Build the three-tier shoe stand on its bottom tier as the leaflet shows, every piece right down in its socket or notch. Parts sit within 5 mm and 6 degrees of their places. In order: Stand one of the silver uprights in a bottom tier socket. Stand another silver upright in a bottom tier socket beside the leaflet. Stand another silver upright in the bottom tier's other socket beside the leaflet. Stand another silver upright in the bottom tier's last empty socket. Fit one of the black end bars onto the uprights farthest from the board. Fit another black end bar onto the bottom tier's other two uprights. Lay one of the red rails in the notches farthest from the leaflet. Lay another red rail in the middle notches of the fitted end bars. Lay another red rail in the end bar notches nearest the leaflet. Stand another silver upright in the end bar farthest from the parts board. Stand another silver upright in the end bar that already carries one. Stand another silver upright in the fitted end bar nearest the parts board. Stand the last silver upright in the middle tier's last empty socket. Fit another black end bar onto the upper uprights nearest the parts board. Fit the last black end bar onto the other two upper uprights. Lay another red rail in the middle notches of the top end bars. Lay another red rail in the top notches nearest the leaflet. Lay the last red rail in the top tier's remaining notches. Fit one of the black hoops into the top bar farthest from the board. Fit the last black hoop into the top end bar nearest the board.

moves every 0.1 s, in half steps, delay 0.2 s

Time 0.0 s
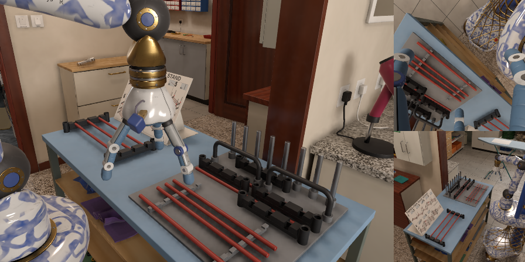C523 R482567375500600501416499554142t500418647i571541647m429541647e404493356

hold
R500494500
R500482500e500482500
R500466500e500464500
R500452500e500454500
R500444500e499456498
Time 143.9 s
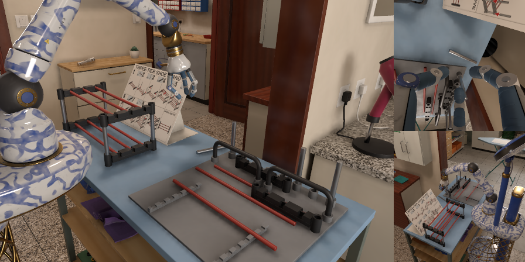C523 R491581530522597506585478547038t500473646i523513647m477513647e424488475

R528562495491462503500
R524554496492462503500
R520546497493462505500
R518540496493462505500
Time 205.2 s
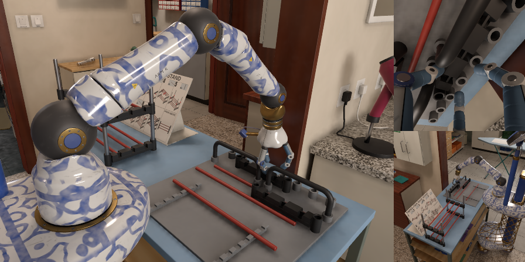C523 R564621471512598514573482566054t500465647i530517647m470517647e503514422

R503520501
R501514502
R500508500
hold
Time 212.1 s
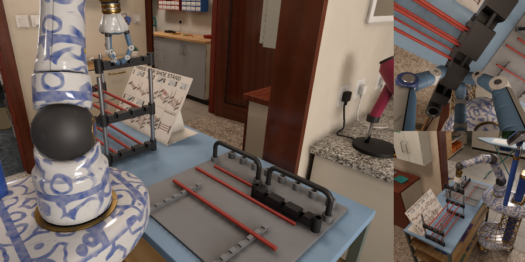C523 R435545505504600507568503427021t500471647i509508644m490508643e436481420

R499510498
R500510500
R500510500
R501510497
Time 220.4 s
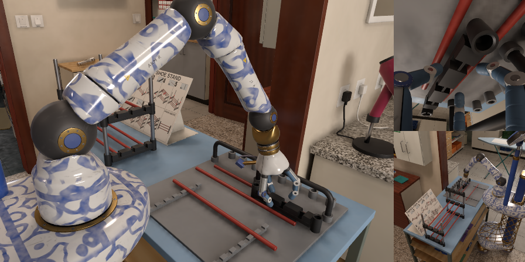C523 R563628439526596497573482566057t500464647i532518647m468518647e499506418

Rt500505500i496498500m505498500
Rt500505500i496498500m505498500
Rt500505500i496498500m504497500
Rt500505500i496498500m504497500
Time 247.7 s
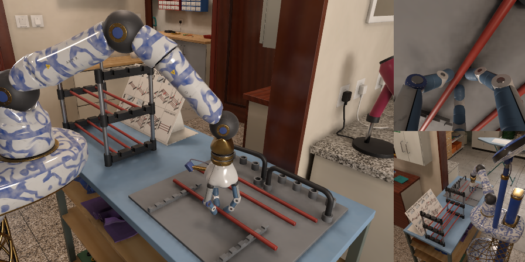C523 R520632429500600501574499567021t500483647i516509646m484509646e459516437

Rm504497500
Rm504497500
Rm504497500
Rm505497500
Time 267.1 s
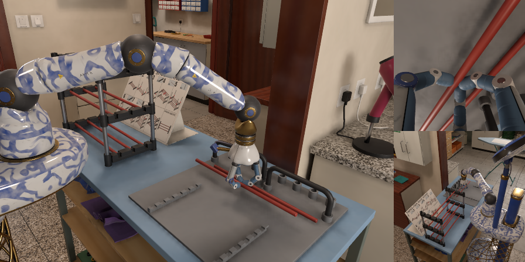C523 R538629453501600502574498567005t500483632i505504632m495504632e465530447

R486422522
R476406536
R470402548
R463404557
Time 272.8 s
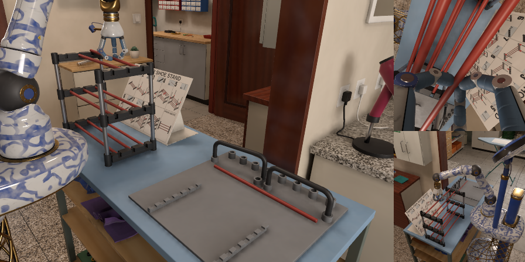C523 R418555559499600503573499568005t500483632i505504632m495504632e400480479

R498506501
hold
hold
hold
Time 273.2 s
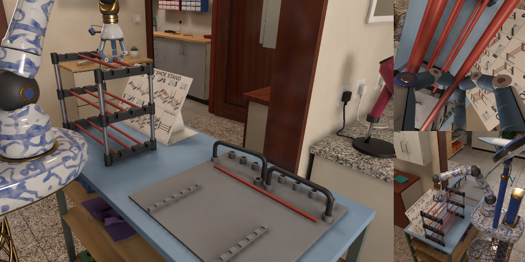C523 R418557559501600501573499568005t500483632i505504632m495504632e400481480

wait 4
Rt500515490i484489484m517489484
Rt500510493i491494490m509494490
Rt500501498i504501498m496501498
Rt500496501i513506501m487506501
Rt500495501i513506502m486506502
Rt500495501i513506503m486506502
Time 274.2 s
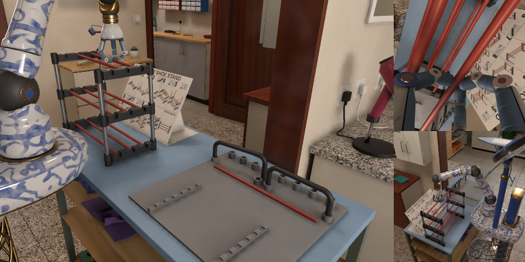C523 R417557559501600501573499568006t500483632i506505631m494505631e400481480

Rt500498500i506503501m494503501
Ri502501500m499501500
R502494499t500499499i501500500m500501500
R500476500
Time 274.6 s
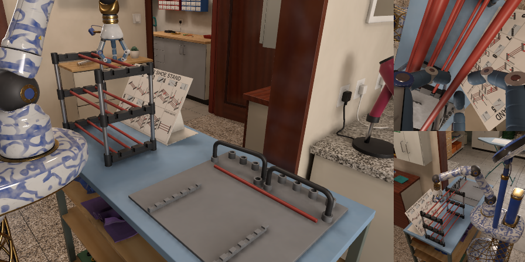C523 R417557559501600501573499568030t500477633i520512633m479511633e400481480

R504460494
R523456475
R549460451
R567466432502500499500
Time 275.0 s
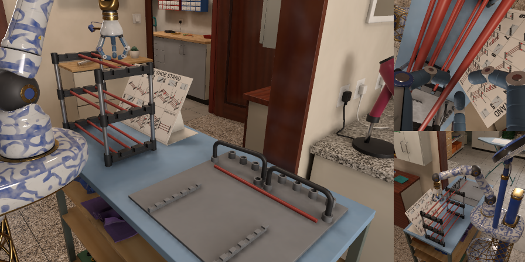C523 R418552559501600501573499568031t500477632i520511633m480512633e400480479

R576472421
R580478415
R582486414499500498500
R584494413
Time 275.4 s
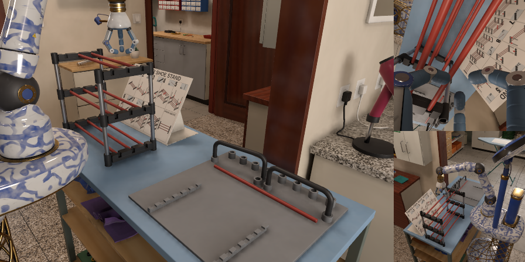C523 R430545546501600503573497568031t500476632i520512633m480512633e400476470

R584502413499500498500
R583510416501502497500
R584518418
R582526420499500498500
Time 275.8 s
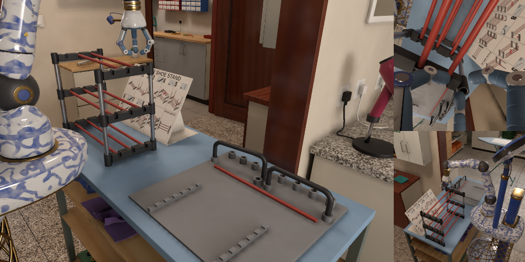C523 R448544529502600504573496568031t500476632i520512633m480512633e400474461

R583534422499500498500
R584540426
R583546429499500498500
R583552433501500496500
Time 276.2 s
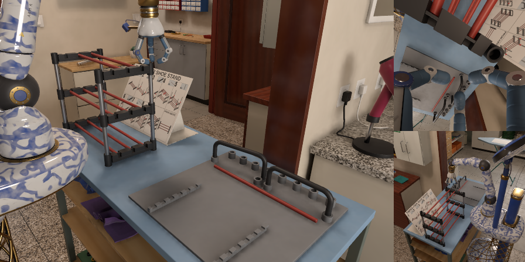C523 R465549512503600505573495568031t500476632i520512633m480512633e403474458

R582556438
R581558440
R582560444
R582566448
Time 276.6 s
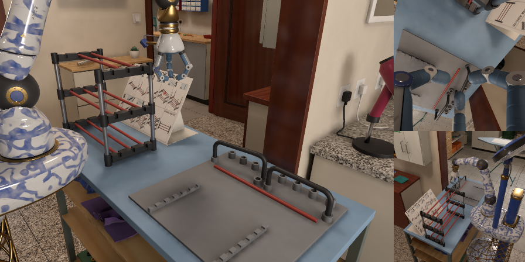C523 R483560498504600506573493568031t500476632i520511633m480512633e411476458

R580568451501500497500
R581572453
R580576457501500496500
R578580462
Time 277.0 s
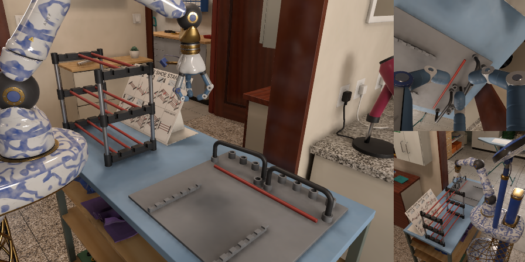C523 R500573487504600506573493568031t500476632i520511633m480512633e425483460

R576584463
R574586468
R569588474
R562594478
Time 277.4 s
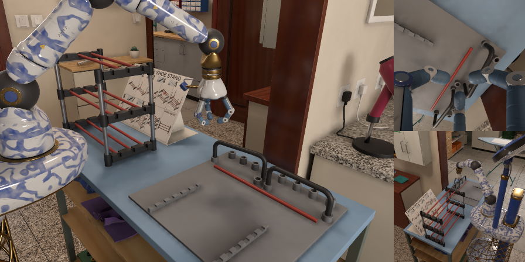C523 R517590479505600506573492568031t500476632i520511633m480512633e441494459

R555602483501500496500
R547608490
R537604496
R524584502501500497500
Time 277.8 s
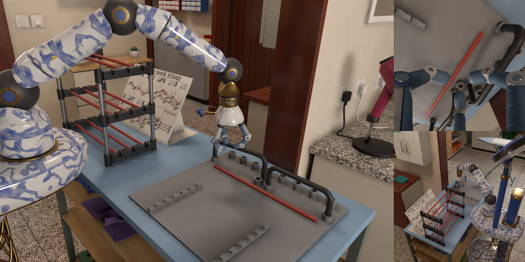C523 R530609473505600506573492567031t500476632i520511633m480512633e455511458

R512562504
R504532505
hold
hold
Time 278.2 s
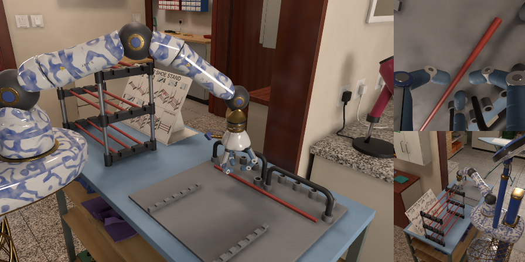C523 R536627473506600507573491567031t500476632i520511633m480512633e462525458

hold
R508518510501500497500
R513536519503500497500
R510542516
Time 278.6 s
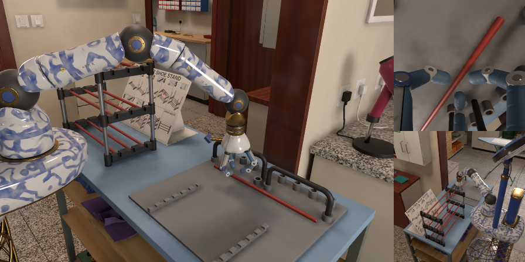C523 R536629473507600507573490567031t500476632i520511633m480512633e462525458

R507534508
R503518503
hold
hold
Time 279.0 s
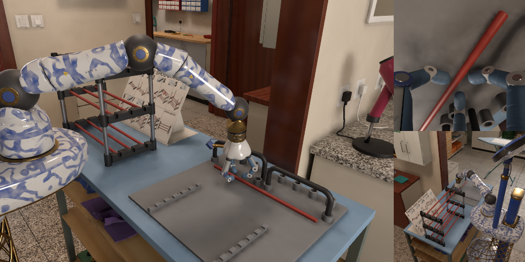C523 R538636476508599508573489567031t500476632i520511633m480512633e464532459

Rt500502501i497499500m502498500
Rt500505501i495498500m504497500
Rm504497500
R500502500t500504500i496497500m504497500
Rt500503500i496497500m505497500
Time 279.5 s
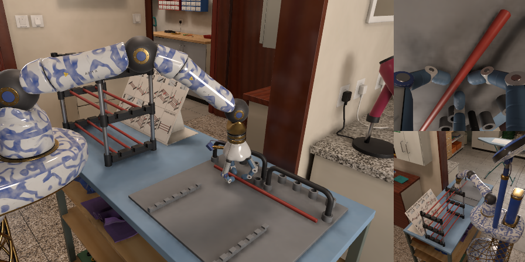C523 R538636476508599508573489567028t500478632i518511633m481511633e464533459

Rt500503500i496497500
Rt500503501i495497500m505498500
Rt500498501i495497500m505497500
Rt500498500i495497499
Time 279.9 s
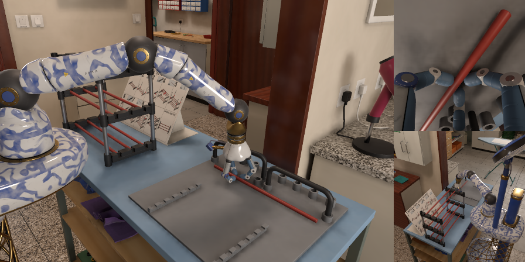C523 R538637476508599508573488567017t500483632i514508633m486508633e464533459

Ri495496499m505497499
Ri495496499m505497499
Ri495497499m505497499
Ri495497499m505496499
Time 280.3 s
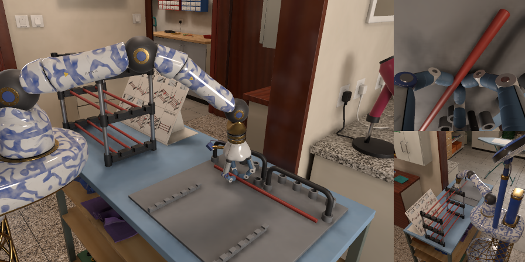C523 R538637476508599508573488567012t500481632i509506633m490506633e464533459

Rt500504499i496497496m504497497
Rt500510495i489493489m510493490
Rt500515491i483489482m516490483
R500500500t500515490i482489482m517489483
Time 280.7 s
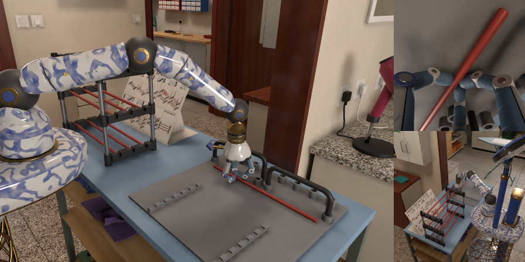C523 R538637476508599508573488567008t500481632i507505634m493505633e464533459

R500490500t500515491
R500478500
R500472500
R500472500
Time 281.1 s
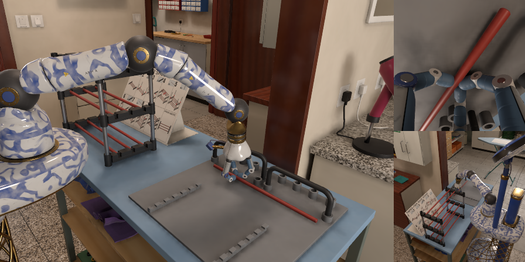C523 R538636476508599508573488567005t500483631i506505632m495505632e464532459

R502470499
R500472500
R500482500
hold
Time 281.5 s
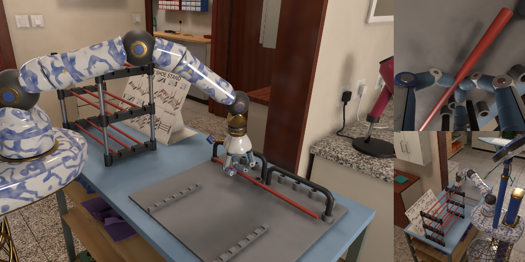C523 R538630476508599509573488567005t500484631i506505632m495505632e463528459

hold
hold
R498474501
R496444501500502500500
R489414504
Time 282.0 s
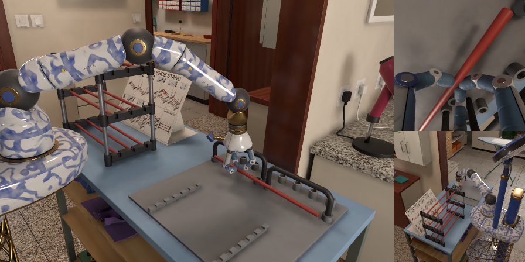C523 R538628476508599509573488567005t500484631i506505632m495505632e463527459

R482398508
R473388514500500500500
R464388519
R455394522
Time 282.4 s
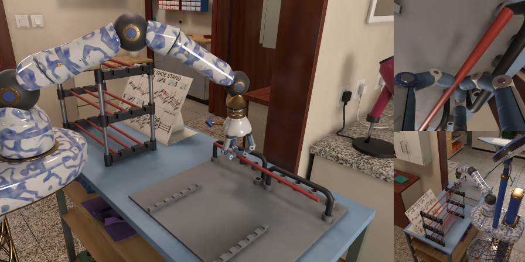C523 R536613477508599509574488566005t500484631i506505632m495505632e458517459

R449398529
R442404535
R437408539
R434414542
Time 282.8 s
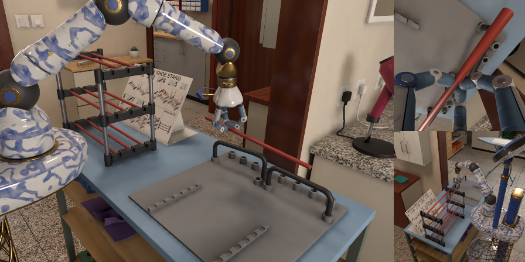C523 R527590481509599509574488567005t500484631i506505632m495505632e447501460

R431416545
R429420550
R425426553499500503500
R422428557
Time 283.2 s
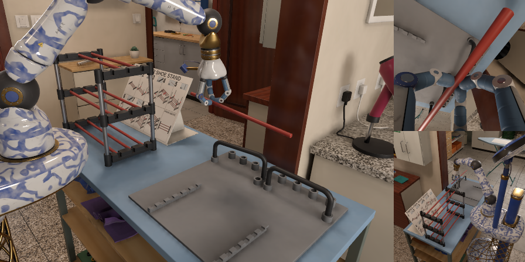C523 R513572490509599508573488567005t500484631i506505632m495505632e433488461

R420432557499500503500
R419438558
R417444559497500503500
R414446562
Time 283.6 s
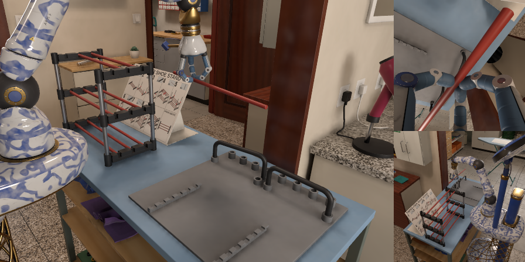C523 R497557501508599508574489567005t500484631i505505632m495505632e420481461

R410450565
R410454563499500503500
R409460561
R406464564499500503500
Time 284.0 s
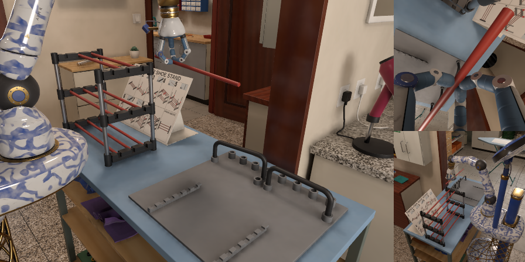C523 R479546513508600506574490567005t500484631i506505632m495505632e409476461

R404468565497500503500
R405472563
R405478561
R401484558499500503500
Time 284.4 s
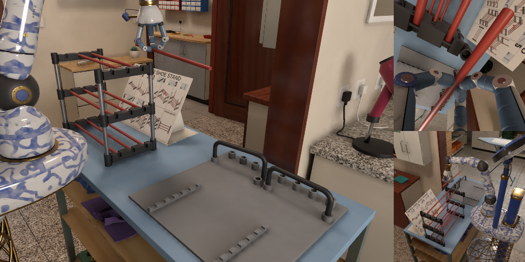C523 R460538525507600505574492567005t500484631i506505632m495505632e402475462

R400490558
R397496557499500503500
R396500555499500503500
R397504551498500501500
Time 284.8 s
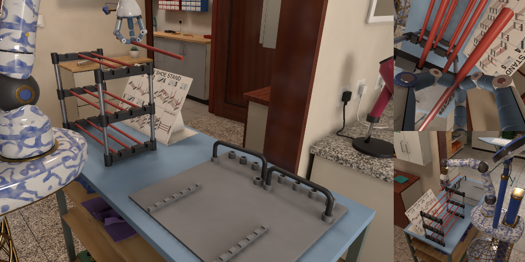C523 R439535538506600504574493567005t500484631i506505632m495505632e398474464

R395510551496500501500
R394516548
R395522545499500503500
R395526539
